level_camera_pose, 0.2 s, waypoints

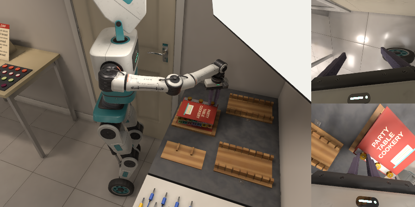R 330 943 1061, -1 100 1, -99 -1 -14, 23. L -415 1467 1481, -34 94 3, 94 34 -5, 128. Base. Camera 1860, -1 67 75, 100 2 0
R583736515499600501401499486023 L396867620466594503594534495128 B500500500

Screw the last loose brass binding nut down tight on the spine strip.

R583735515500600500407500537000
